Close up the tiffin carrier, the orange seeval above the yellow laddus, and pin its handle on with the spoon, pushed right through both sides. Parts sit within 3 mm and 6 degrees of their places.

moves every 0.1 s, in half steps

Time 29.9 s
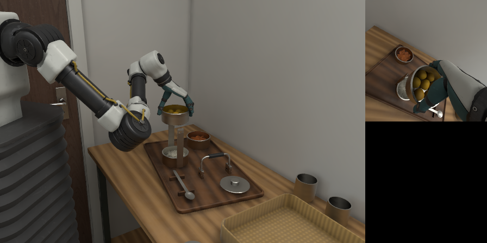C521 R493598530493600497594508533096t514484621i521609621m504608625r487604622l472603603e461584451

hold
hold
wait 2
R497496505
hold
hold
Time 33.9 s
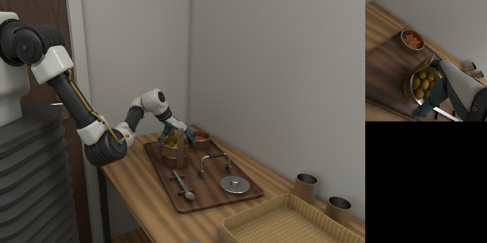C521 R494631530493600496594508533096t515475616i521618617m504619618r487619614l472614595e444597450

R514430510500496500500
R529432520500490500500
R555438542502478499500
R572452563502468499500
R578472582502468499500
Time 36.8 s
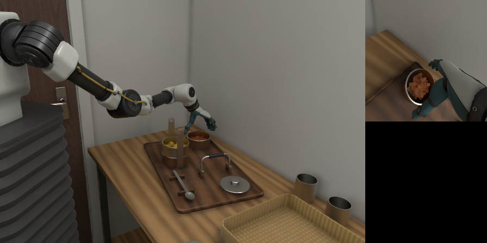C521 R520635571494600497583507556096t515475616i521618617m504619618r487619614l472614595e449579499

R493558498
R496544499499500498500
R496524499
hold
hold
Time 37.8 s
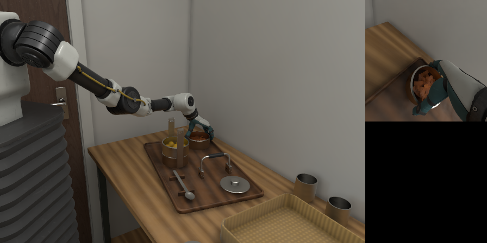C521 R520645571495600496583507556096t515481619i521613620m504612622r487611620l473602603e447578502

Rt500501501m500495503r500493502l500495503
Rt500499499m500495502r500493501l500495503
Rt500497498i500501499m500495501r500496500l500495502
Rt500504501m500499500r500502500l499507496
Rt500513504i499496501m500498500
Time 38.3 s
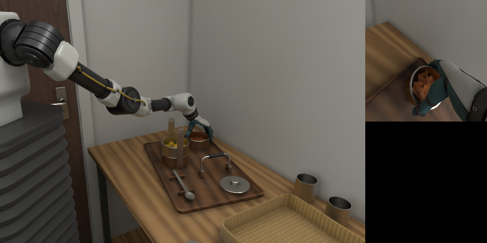C521 R520645571495600496583507556096t515482619i521615618m504607624r487605621l472600605e447578502

Rt500521506i499492504m500497501
Rt500519505i499491504m500493501
Rm500488501
Ri500493502m500487502
Rr500499500l500499501
hold
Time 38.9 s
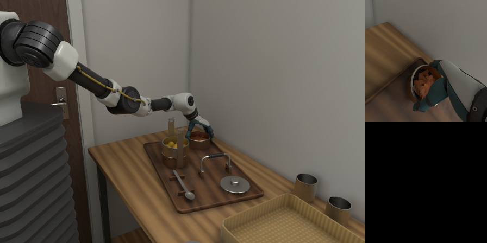C521 R520645571495600496583507556096t516488622i521609620m504609624r487607621l472605602e448577502

Rt499516503i500495502
hold
R497484497
R496458495t499515503m501486502r500497501
R496428487500502500500
R490402476500506500500
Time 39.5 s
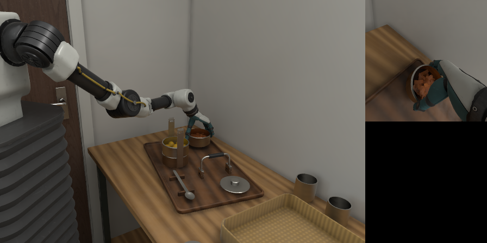C521 R520639570494600496583507556096t516488622i521611620m504610624r487607621l472604603e448580498

R484392463500508500500
R477388455500512500500t498514503r500497501
R473390448500514500500
R469390441500516500500
R466396437500518500500
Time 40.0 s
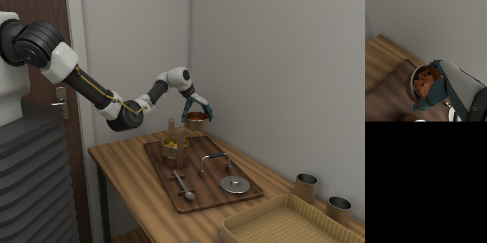C521 R515614558495600497588506547096t516487622i521611620m504610624r487606622l472604603e452586484

R458400433499520503500
R450408428499518503500t497515502r501496501
R442420422498516501500
R437440419498512501500
R431466421
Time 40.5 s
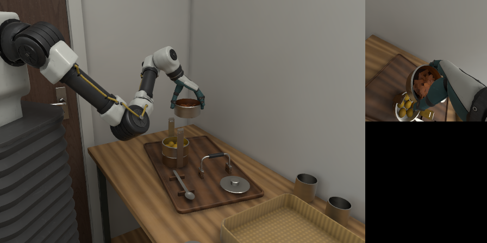C521 R503594540494600498594506534096t516489623i521611620m504610624r487607621l472604603e459585468

R435494432t496512502i499492503m501484502
R450520453
R469528474
R485520492
hold
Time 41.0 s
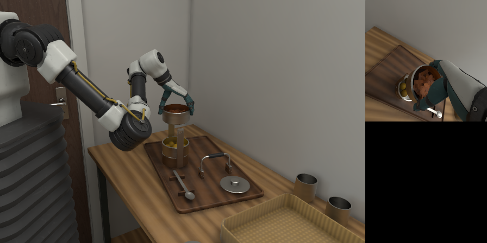C521 R493597529494600497594507533096t515488622i521611620m504610625r487607622l472604603e462584451

hold
hold
hold
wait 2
R499498503
R499498504
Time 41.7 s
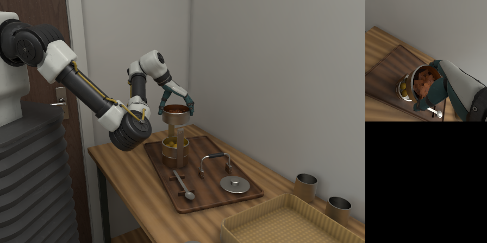C521 R493597530493600497594507533096t515488622i521611620m504610625r487607622l472604603e462584452

Rt498512502m501484502r501495502
hold
R496496501
hold
R496498501
R496506499499502498500
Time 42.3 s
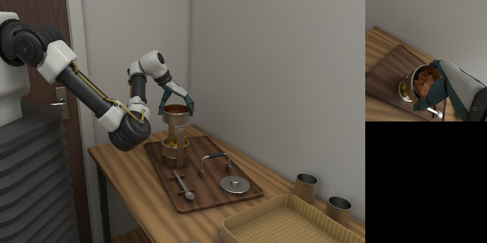C521 R493598530493600497594507533096t515488622i521611620m504610625r487606622l472604603e461584452

R497518499497502499500
R498538501
R498556501
R496570501
R497572499
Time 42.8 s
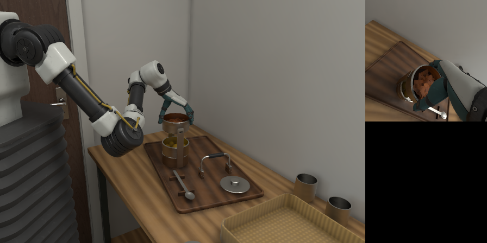C521 R493609530494600496595507532096t515488622i521611620m504610625r487606622l472604603e454590452

R497568499
R498554501
R498538501
R496524501t498513502m500483502r501495501
R498510501
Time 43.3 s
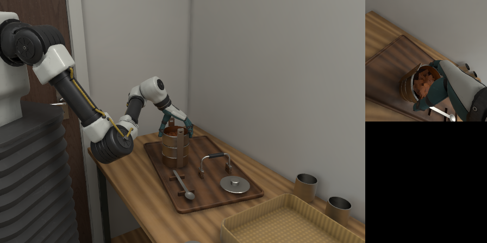C521 R493621530494600496595507532096t516488622i521611620m504610625r487606622l472604603e448595450

hold
R498498501
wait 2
Rt498508502i500495502m501490502r501497501
Rt500501500i500499500m500498500r500499500
Rt500499500i500502499m500502499r500502499l500501499
Rt500497499i500504497m500504497r500504498l500504497
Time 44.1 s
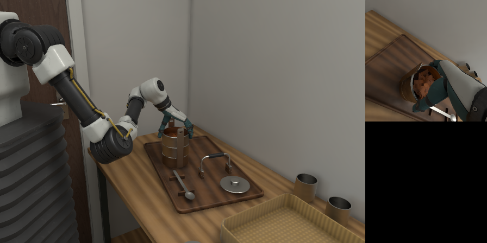C521 R493622530494600496595507532096t516485622i521613619m504611624r487608621l472603603e448595450

Rt500494498i500509494m500507495r500508495l501504497
Rt499487492i500515489m500510492r500508495l500510493
R498498501t497490493i500509494m500505496r500508495
Rt496496496i500501500
Rt500501500i500494505l500504496
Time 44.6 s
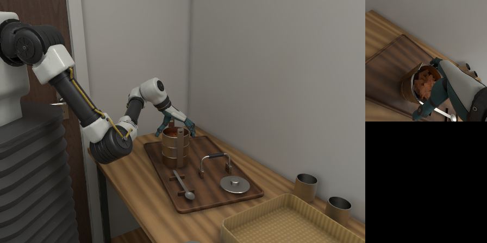C521 R493622530494600496595507532096t513474615i521624612m504619618r487618615l472612597e447595450

Ri500493506r500501499l499504497
hold
Rm500499500l499503497
Rt500501500
hold
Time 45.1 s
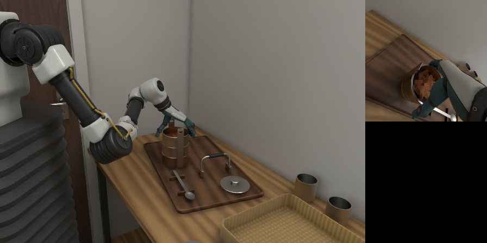C521 R493622530494600496595507532096t515476616i521618617m504618618r487619614l472613596e447595450

hold
R498476501
R498454501
R498428501
R498418501
R498424501
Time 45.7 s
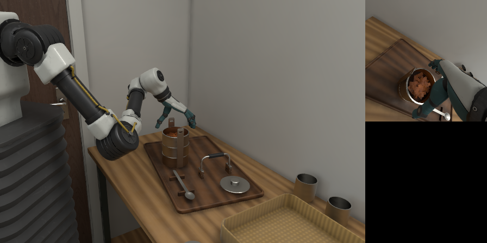C521 R493611530494600496595507532096t515476616i521618617m504618618r487619614l472613596e453591451

R496444501
R496468501
hold
R498496501
hold
hold
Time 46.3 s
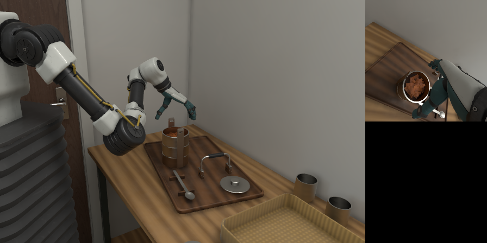C521 R493604530494600496595507532096t515476616i521618617m504618618r487619614l472613596e457588452

R498492501
R498480501e503480497
R499466503e503466497
R497460503e501458497
R496474501e501470496
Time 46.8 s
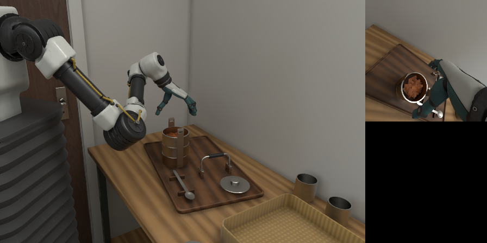C521 R494598530494600496595507532096t515476616i521618617m504618618r487619614l472613596e457583452

hold
hold
hold
hold
hold
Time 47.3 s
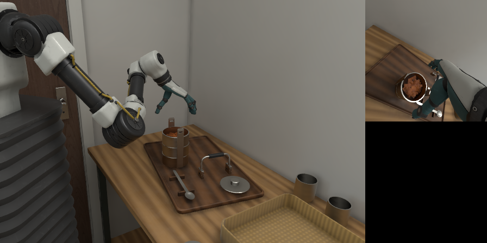C521 R493598530494600496595507532096t515476616i521618617m504618618r487619614l472613596e457582452

hold
B497496493
B490489481
B483483468
B479478459
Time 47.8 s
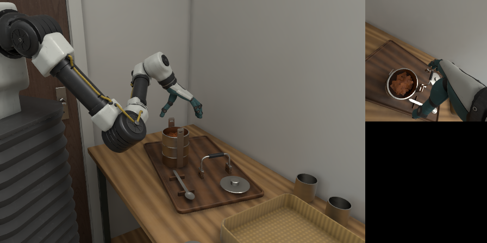C521 R501598516494600496596507525096t515476616i521618617m504618618r487619614l472613596e459582442

B478476456
B480479460
B484484469
B492491483
hold
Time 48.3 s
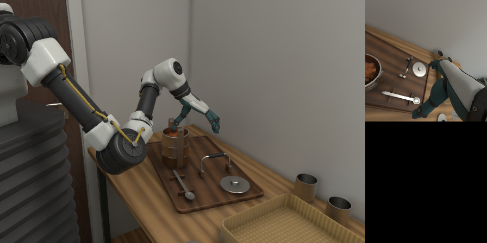C521 R511597487493600498599507515096t515476616i521618617m504618618r487619614l472613596e461583419

hold
hold
hold
hold
hold
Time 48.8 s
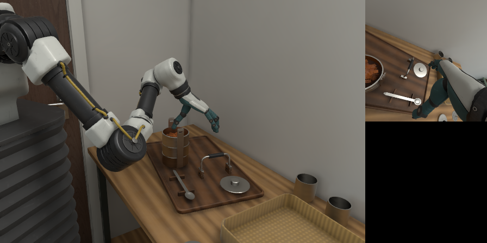C521 R511598489493600497599507515096t515476616i521618617m504618618r487619614l472613596e461582419

hold
hold
hold
hold
R501500502i500498501r500499501l499501499
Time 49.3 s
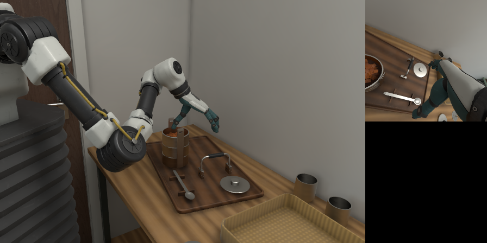C521 R511598489493600497599507515096t515476616i521618617m504618618r487619614l472613596e461582419

R518514498t500509505i500487507m500489507r500488507l500484510
R539530498500498500500t500512507l500484510
R562550497501494497500i500489506m500488506r500488505l500488507
R577564497503490495500t500506503i500490503m500488502r500489502l500489504
R584572495503488495500t500511503i500491502m500489501r500488501l500489503
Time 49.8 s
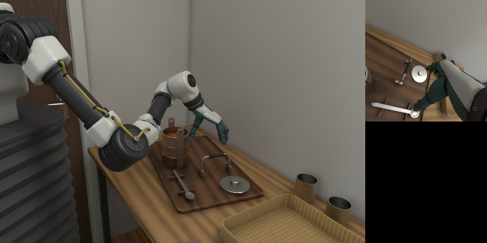C521 R524609488494600498598506520096t515488623i521600626m504601625r487601622l472591608e463580417

R586574494503488495500i500488500m500488500r500487500l500490502
R584574495502488493500t500507501i500489500m500488500r500488500l500494500
R582578495504488492500t500511500i500490500m500488500r500488500l500496500
R576582495504488492500t500510500i500489500m500488500r500488500l500496500
R566582496503490495500t500510500i500489500m500489500r500494500
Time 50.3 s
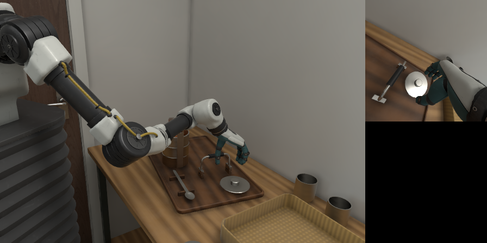C521 R545629487498600499596502529063t515505625i521583626m504583625r487582622l472581609e464581422

R545574496501492496500t500509500i500496500m500495500r500495500
R525558499t500509500i500496500m500496500r500497500
R508532500501498496500t500500499m500499500
R500510500t501506499i500493499m500496499
Rt500502500i500498500m500499500
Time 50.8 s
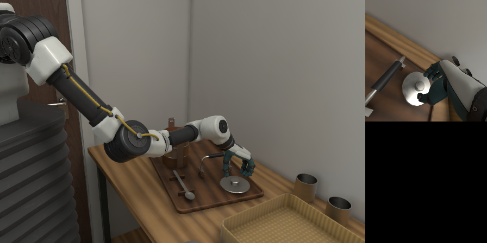C521 R550639487500600500595500532047t515514624i521575625m504576625r487578622l472580609e463582430

R496496501t500511499i500496499m500497499
Rt500501500i500503500m500501500
hold
Rm500502501
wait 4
R497496499
hold
hold
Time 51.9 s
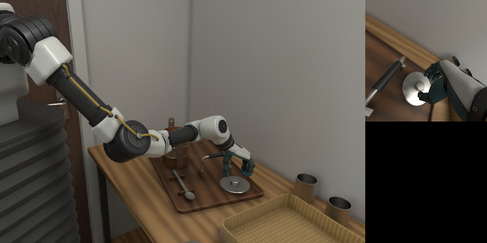C521 R550639487500600500595500532046t515516624i521577625m504578625r487578622l472580609e463582430

R499512498
R499530496503500501500
R499538496
R499530498
R497516499
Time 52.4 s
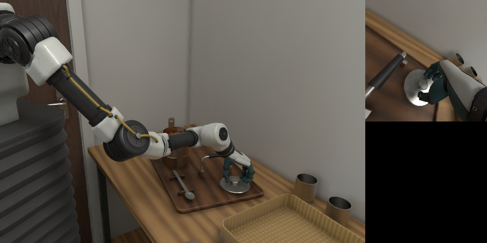C521 R550645487499600501595500532046t515516624i521577625m504578625r487578622l472580609e462583432

hold
hold
Rt500506500i500495500m500494500r500494500l500495500
R498496501t500512500i500489500m500488500r500488500l500489500
Rt500512500i500488500m500488500r500488500l500489500
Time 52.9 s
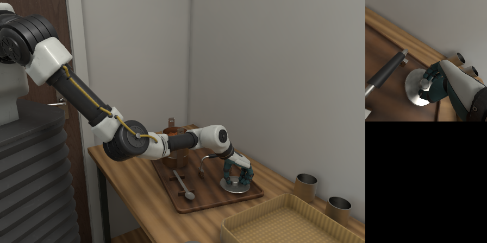C521 R550647486500600501595500532031t515524624i521570625m504569626r487570622l472572609e462583433

Rt500510500i500489500l500489500
Rt500499500i500499500m500499500r500494500l500494500
Rt500506498i500498499m500498499
Rt501513496i500495498m500497498
Rt501518495i500492498m500496498
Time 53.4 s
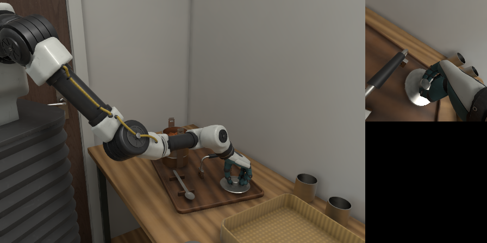C521 R550647487500600501595500532026t515526624i521567625m504567626r487562622l472565609e462583433

Rt501516496m500495498
Ri499490497m500493498r500499500l500498500
hold
hold
R496472499m501494498
R492444500
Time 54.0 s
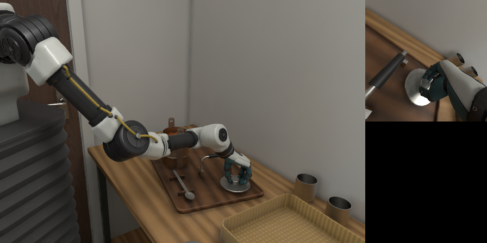C521 R550644487500600501595500532025t515527624i521567625m504566625r487561622l472563609e462583432

R482414503
R471398507
R457392516
R446396523
R437404534
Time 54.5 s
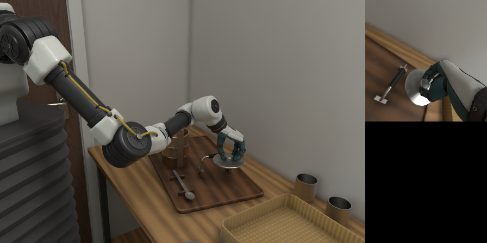C521 R541621490500600501595499532025t515527624i521567625m504566625r487561622l472563609e464580421

R433410542
R429418549
R425424555
R423432562
R422440566
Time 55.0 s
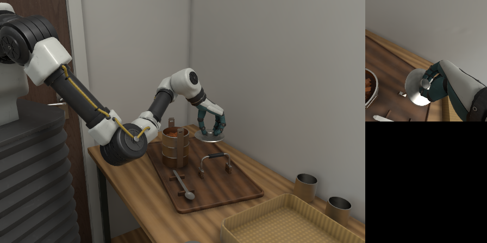C521 R524603502500600501595500532025t515527624i521567625m504566625r487561622l472563609e461584428

R420448571
R416454572
R416464574
R416474579
R419490578
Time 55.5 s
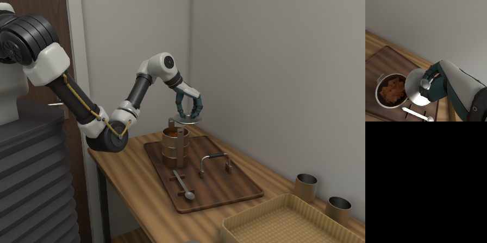C521 R504594520500600501595500532025t515527624i521567625m504566625r487561622l472563609e444590455

R426504571
R448518550
R469526529
R487520510
Rt502516496
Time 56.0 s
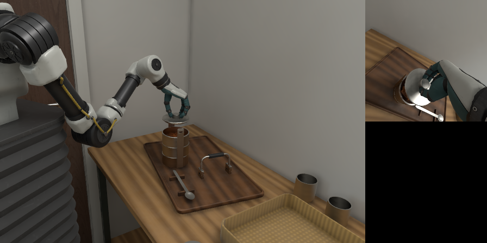C521 R494599529500600501595500532025t515527624i521567625m504566625r487561622l472563609e430591466

hold
hold
hold
hold
R497504497499498498500
R497512497
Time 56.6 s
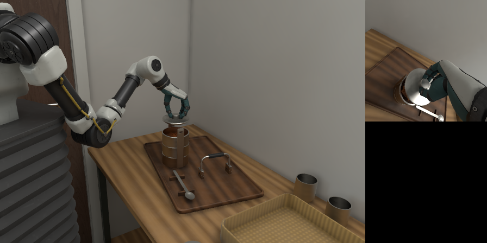C521 R494600529500600500594500533025t515527624i521567625m504566625r487561622l472563609e429591466

R497526497499500498500
R496538499
R496546499
R497546499
R497536499
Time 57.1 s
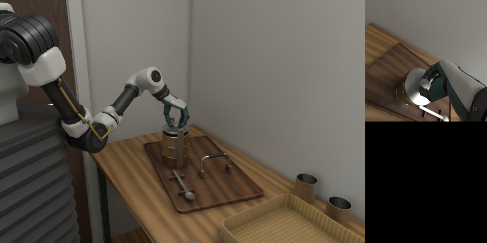C521 R494610529501600500595499533025t515527624i521567625m504566625r487561622l472563609e427594462

R497526499
R497512499
hold
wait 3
R497498499t502514497i500493499
Rt501503500i500502501m500502500r500495497l501499499
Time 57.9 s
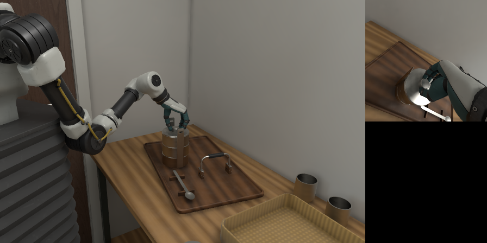C521 R494613529501600500595499532025t515527624i521567625m504566625r487561622l472563609e426594461

Rt500484503i501519503m501514502r502482483l504489494
Rt499468500i502532500m501530501r503479465l508477478
Rt499463498i502532498m502535500r502486455l507477460
Ri502520496m502524498r501496467l502490460
Rm501514498r500501484
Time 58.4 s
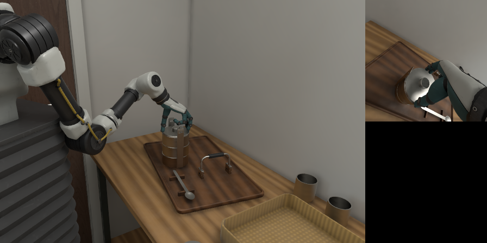C521 R494613529501600500595499532090t515494625i523601626m505599627r490538578l480537577e426595461

Rm500505499r500502494l499502493
Ri500501500m500502500r500501496l500500497
Rr500501497
R498482501499498498500r500500498
R498456501499494498500
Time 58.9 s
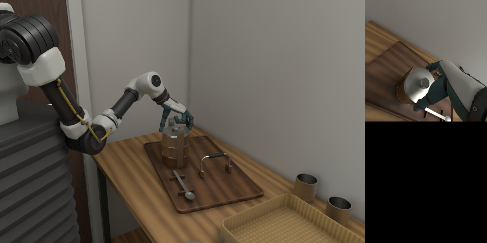C521 R494613529501600500594499533096t515488623i524606624m506607626r490540567l479539560e426594461

R506430494500484500500t500516501i500488501m500488499
R519416486500470500500
R531418478500462500500t500514501i500488500m500489500
R538430474500458500500t500512500i500489500m500487500
R543442470500456500500t500514500i500488500m500487500
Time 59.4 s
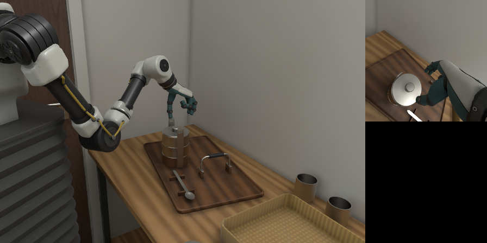C521 R500596526501600500584499555070t515506625i524590625m506591625r490540566l479539560e440591458

R545456469500456500500t500513500i500488500m500488500
R545466469500458500500t500511500i500489500m500488500
R543476470500458500500t500508500i500489500m500488500
R541486470501458502500t500501500i500498500m500499500
R542496472501456502500t501507498i500496499m500497499r500500498l500501498
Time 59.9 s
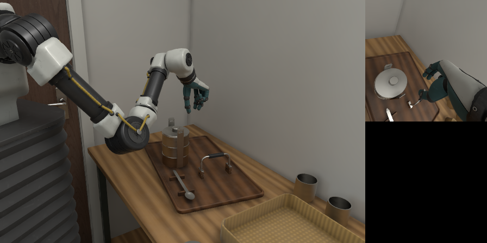C521 R512589518501600500558499581036t515521625i524573626m506573625r490540566l479539560e463582439

R544506472501456502500t500501500i500498500m500499500r500500499l500501500
R542514472500458500500t500507499i500494499m500494499r500500499l500500499
R540522475502458499500t500499501i500498501m500497501r500500501l500500501
R538532475502458499500t500504500i500498500m500498500l501500500
R537540478501458502500t500497501i500501501m500500501
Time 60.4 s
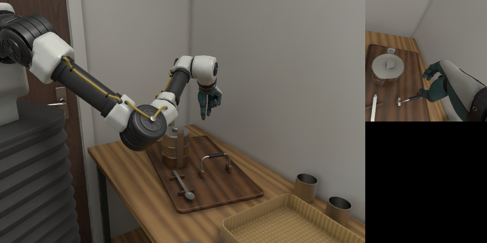C521 R523594512501600500525499597029t515525624i524569626m506570625r490540566l479539559e474570425

R535548479500456500500t500498500i500501500
R533556479500456500500
R531566480500456500500
R526574483500458500500
R523582487499458498500
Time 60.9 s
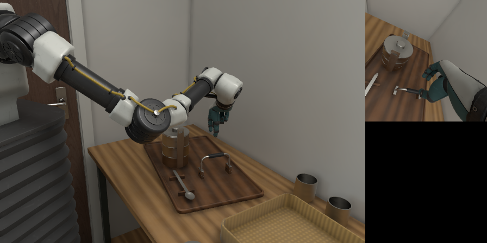C521 R531609507500600500489500599032t515524624i524570626m506570626r490540566l479539559e476568432

R514578491499462498500
R506566494499470498500
R499544496499480498500
R497520497
hold
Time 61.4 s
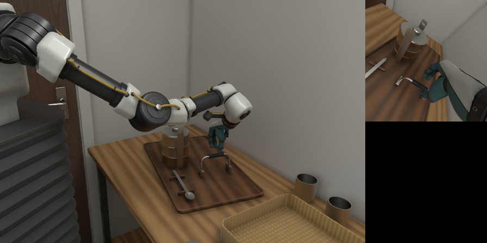C521 R534624506500600500467500594032t515523624i524570626m506570626r490540566l479539559e476566445

R497496497500500500500
hold
hold
hold
R497510499
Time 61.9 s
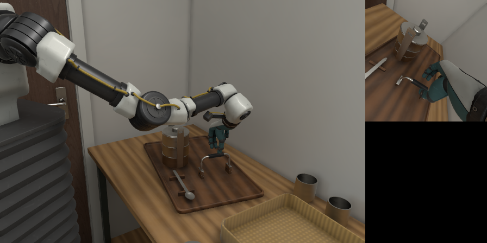C521 R534624506500600500467500594032t515523624i524570626m506570626r490540566l479539559e476566445

R497526499
R496534499
R496528499
R496514499
hold
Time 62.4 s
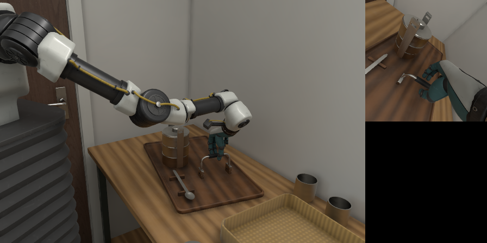C521 R534631506500600500467500594032t515523624i524570626m506570626r490540566l479539559e475565449

R496496499
Rt500506500i500493500m500493500
Rt500512500i500487500m500487500
hold
Rt500504500
Rt500502499m500498499
